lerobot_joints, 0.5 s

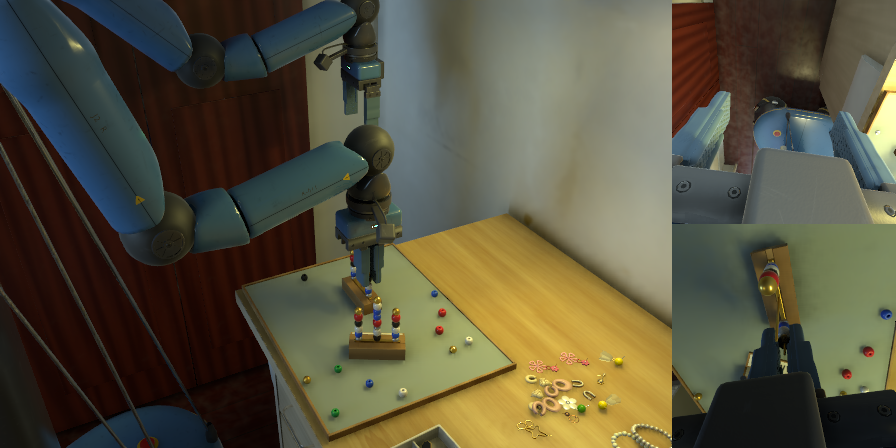R joints -7 10 92 0 -103 -86, 496 -165 77, 0 0 -100, 100 5 0, 12. L joints -1 38 70 0 -108 1, 645 204 197, 0 0 -100, 0 -100 0, 94. Torso joints 704. Base. Camera 141 -957 695, 30 80 -51, 93 -37 -3
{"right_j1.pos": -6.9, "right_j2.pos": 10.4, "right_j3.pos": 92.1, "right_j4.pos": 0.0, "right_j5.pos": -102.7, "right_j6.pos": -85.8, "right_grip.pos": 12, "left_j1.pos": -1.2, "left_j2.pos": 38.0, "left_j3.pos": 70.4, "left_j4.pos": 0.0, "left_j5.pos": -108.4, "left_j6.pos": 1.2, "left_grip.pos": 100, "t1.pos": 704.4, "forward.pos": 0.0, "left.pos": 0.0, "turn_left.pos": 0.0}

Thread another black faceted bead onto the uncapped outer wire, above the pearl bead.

{"right_j1.pos": -6.9, "right_j2.pos": 10.4, "right_j3.pos": 91.6, "right_j4.pos": 0.0, "right_j5.pos": -102.2, "right_j6.pos": -85.8, "right_grip.pos": 28, "left_j1.pos": -1.2, "left_j2.pos": 38.0, "left_j3.pos": 70.4, "left_j4.pos": 0.0, "left_j5.pos": -108.4, "left_j6.pos": 1.2, "left_grip.pos": 100, "t1.pos": 704.4, "forward.pos": 0.0, "left.pos": 0.0, "turn_left.pos": 0.0}
